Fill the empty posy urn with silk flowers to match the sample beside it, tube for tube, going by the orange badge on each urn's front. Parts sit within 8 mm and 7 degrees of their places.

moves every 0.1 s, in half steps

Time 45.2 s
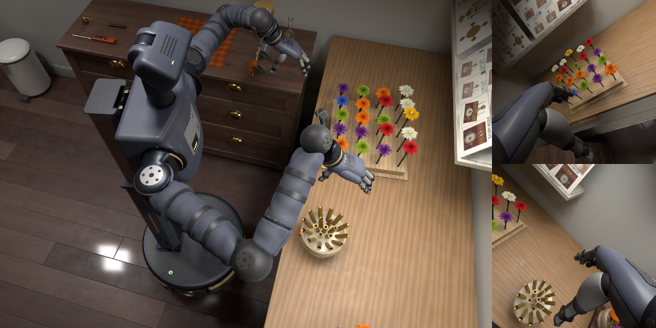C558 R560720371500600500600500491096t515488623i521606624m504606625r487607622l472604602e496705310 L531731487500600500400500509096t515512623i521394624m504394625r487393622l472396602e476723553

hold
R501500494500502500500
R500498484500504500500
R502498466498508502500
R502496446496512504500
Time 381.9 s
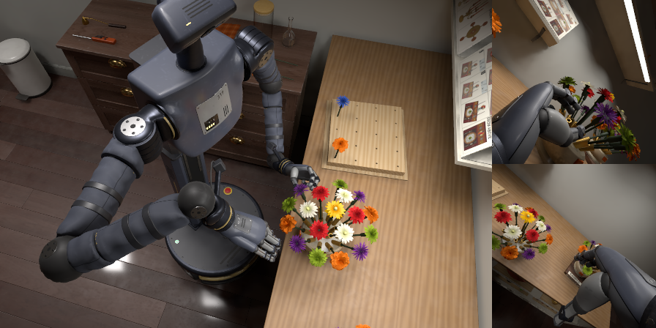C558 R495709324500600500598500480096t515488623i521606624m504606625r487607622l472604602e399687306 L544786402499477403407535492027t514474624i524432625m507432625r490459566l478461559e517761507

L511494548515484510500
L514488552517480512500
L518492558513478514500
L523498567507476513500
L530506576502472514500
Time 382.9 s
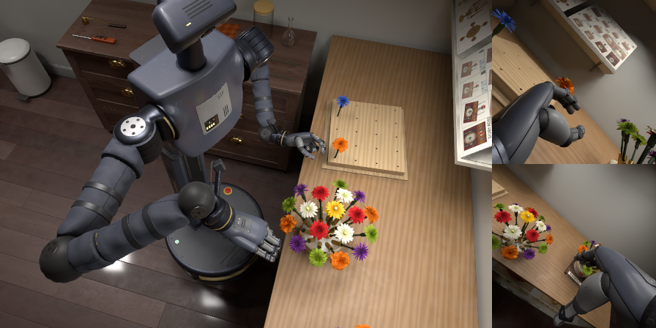C558 R495709324500600500598500480096t515488623i521606624m504606625r487607622l472604602e399687306 L560788440551499414415513449027t514474624i524432625m507432625r490459566l478461559e504747529

L531516566508458519500
L528516558506462517500
L523514545507468513500
L516512536505474511500
L511508523503482506500
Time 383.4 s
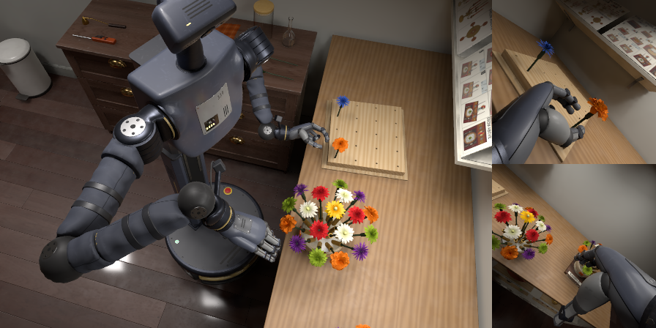C558 R495709324500600500598500480096t515488623i521606624m504606625r487607622l472604602e399687306 L567793456575513435434505425027t514474624i524432625m507432625r490459566l478461559e495746529

L507506513504488504500
L506502505
hold
L500500500
hold
L500500498
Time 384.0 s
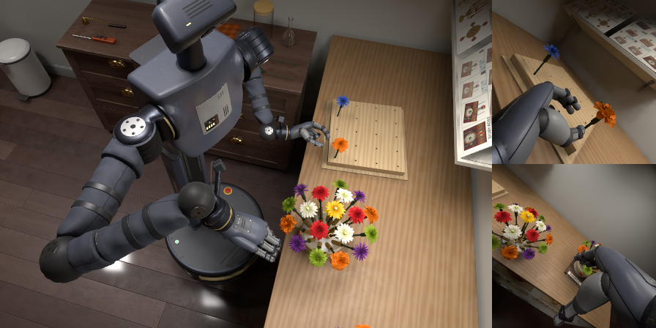C558 R495709324500600500598500480096t515488623i521606624m504606625r487607622l472604602e399687306 L569793458578515439438505422027t514474624i524432625m507432625r490459566l478461559e494747528

L511500493
L522500484
L535500478
L539500472e524520481
L540500470
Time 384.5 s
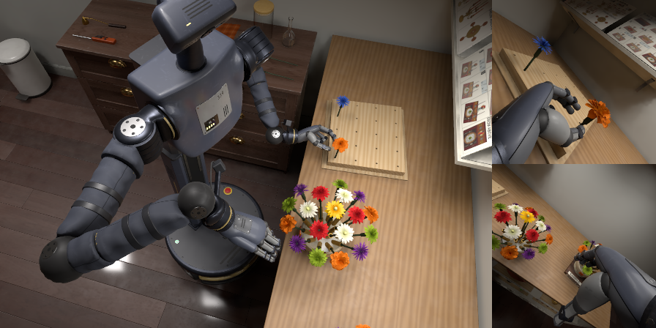C558 R495709324500600500598500480096t515488623i521606624m504606625r487607622l472604602e399687306 L576793452578515439438505422027t514474624i524432625m507432625r490459566l478461559e497751525

L533500474
L524498481
L514494487
hold
hold
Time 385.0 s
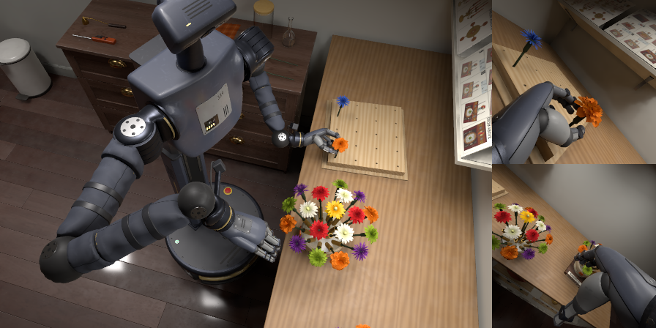C558 R495709324500600500598500480096t515488623i521606624m504606625r487607622l472604602e399687306 L581793449578515439438505422027t514474624i524432625m507432625r490459566l478461559e500754521

L500500500
Lt501495500i500503500m500504500
hold
Lt500495500i500503500m500504500
Lt500496500i500504500m500504500
Lt500496500m500504500
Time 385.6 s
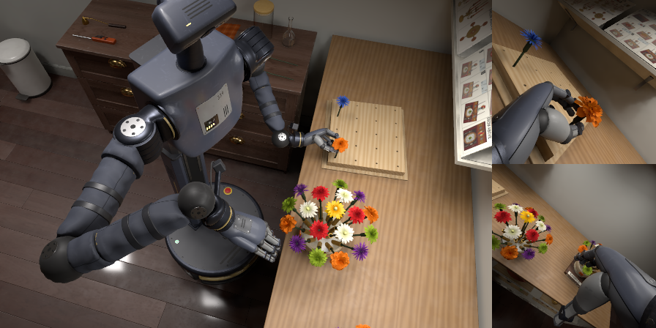C558 R495709324500600500598500480096t515488623i521606624m504606625r487607622l472604602e399687306 L581793448578515439438505422016t515468624i524437625m507437625r490459566l478461559e500754521

Lt500496500i500504500m500504500
Lt500496500i500504500m500505500
Lt500496500i500504500m500504500
Lt500501500i500504500m500505500
Lt500497499i499500500m499501500
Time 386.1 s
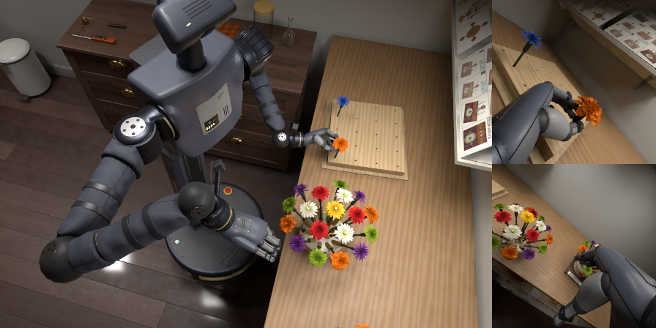C558 R495709324500600500598500480096t515488623i521606624m504606625r487607622l472604602e399687306 L581793449578515439438505422010t515467625i524441625m507443626r490459566l478461559e500754521

Lt501491497i499501499m499502498r500500498l501500499
Lt501486496i499502499m499503498r500500497l501500497
Li499504498
Lt501490497i499506498m500505498r500500497
Lm500506497r500500497l501500498
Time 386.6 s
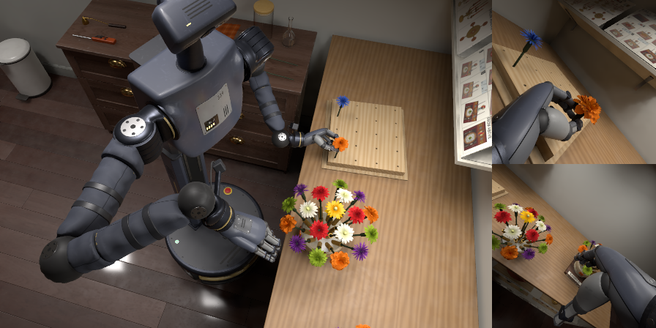C558 R495709324500600500598500480096t515488623i521606624m504606625r487607622l472604602e399687306 L581793449578515439438505422007t515463624i523440625m506441625r490459563l479461556e500753521

Ll501499498
Lr500500497l500499498
L500494500l500500498
L500484500r500500497l500500498
L500468500
